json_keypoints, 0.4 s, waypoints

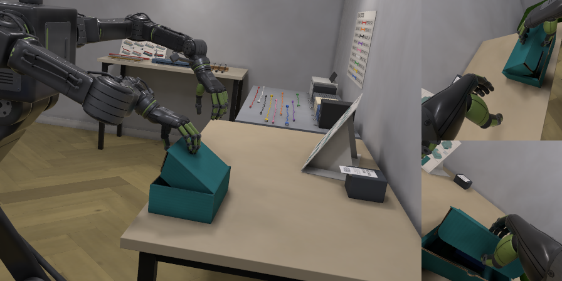R 467 13 904, 34 -3 -94, 94 -7 34, 55, tips 15 11 125, 21 81 125, 4 81 125, -12 80 121, -28 80 109. L 496 268 965, 0 1 -100, -77 64 0, 57, tips 15 -11 124, 21 -83 125, 4 -83 125, -12 -83 122, -28 -85 109. Base. Camera 659 -1290 1293, -9 96 -26, 99 12 11
{"right": {"points": [427.2, 16.6, 1016.7, 432.4, 15.8, 891.2, 502.4, 10.3, 916.3], "thumb": [15.2, 11.4, 124.6], "index": [20.8, 80.5, 125.2], "middle": [3.9, 81.3, 125.2], "ring": [-12.5, 79.5, 121.4], "little": [-27.5, 79.5, 109.5]}, "left": {"points": [495.9, 267.2, 1084.6, 466.5, 292.6, 964.8, 525.5, 243.5, 964.5], "thumb": [14.9, -10.9, 124.3], "index": [21.1, -82.5, 125.2], "middle": [3.8, -82.9, 125.1], "ring": [-12.3, -83.1, 121.9], "little": [-27.9, -84.7, 108.8]}, "base": [0.0, 0.0, 0.000]}

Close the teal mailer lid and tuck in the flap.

{"right": {"points": [403.0, 19.4, 978.3, 435.0, 16.8, 858.8, 487.2, 12.7, 887.9], "thumb": [15.2, 17.9, 124.1], "index": [20.9, 78.7, 125.1], "middle": [3.9, 80.4, 125.2], "ring": [-12.5, 79.8, 121.9]}, "left": {"points": [496.7, 267.4, 1084.0, 467.3, 292.9, 964.1, 526.4, 243.8, 963.8], "thumb": [14.8, -10.9, 124.7], "middle": [4.7, -83.3, 124.9], "ring": [-12.2, -83.3, 122.0], "little": [-27.8, -84.8, 108.8]}, "base": [-0.1, -0.6, 0.000]}
